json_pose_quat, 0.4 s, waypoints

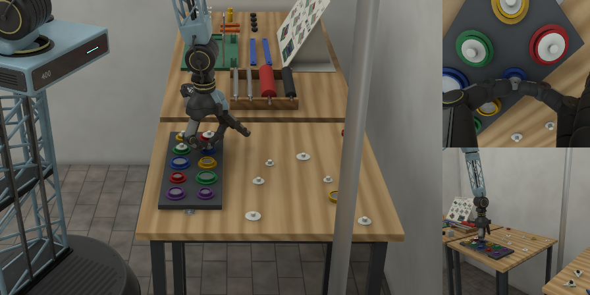R 544 156 36, 3 6 -100, 41 91 6, 7, tips 0 -18 158, 30 117 163, 0 13 160, -30 116 164. Camera 1299 -1281 934, -39 78 -49, 90 44 0
{"arm": {"position": [0.544, 0.156, 0.036], "rotation": [0.007, 0.210, 0.977, 0.031], "gripper": 0.007, "thumb": [0.000, -0.018, 0.158], "index": [0.030, 0.117, 0.163], "middle": [0.000, 0.013, 0.160], "ring": [-0.030, 0.116, 0.164]}}

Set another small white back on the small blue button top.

{"arm": {"position": [0.545, 0.156, 0.036], "gripper": 0.010, "thumb": [0.000, -0.019, 0.158], "index": [0.030, 0.119, 0.163], "middle": [0.000, 0.014, 0.160], "ring": [-0.030, 0.117, 0.165]}}
